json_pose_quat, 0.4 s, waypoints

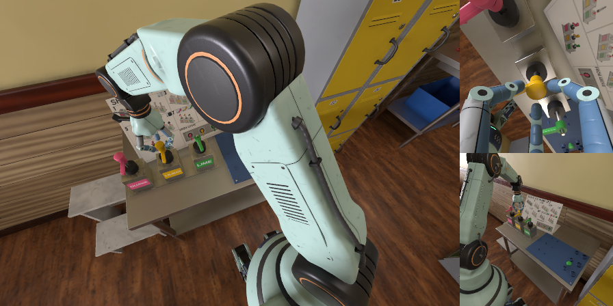R 468 283 209, 0 0 -100, 55 -83 0, 40, tips 0 -28 146, 25 14 146, -24 14 146. Base. Head -21 57. Camera 39 185 703, 51 -20 -84, -36 -93 0
{"arm": {"position": [0.468, 0.283, 0.209], "rotation": [0.001, 0.957, 0.290, 0.001], "gripper": 0.040, "thumb": [0.000, -0.028, 0.146], "index": [0.025, 0.014, 0.146], "middle": [-0.024, 0.014, 0.146]}, "base": [0.000, 0.000, 0.000], "head": [-0.371, 0.991]}

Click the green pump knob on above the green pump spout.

{"arm": {"position": [0.462, 0.221, 0.233], "rotation": [0.001, 0.929, 0.369, 0.002], "gripper": 0.045, "thumb": [0.000, -0.030, 0.147], "index": [0.026, 0.015, 0.146], "middle": [-0.026, 0.015, 0.147]}}
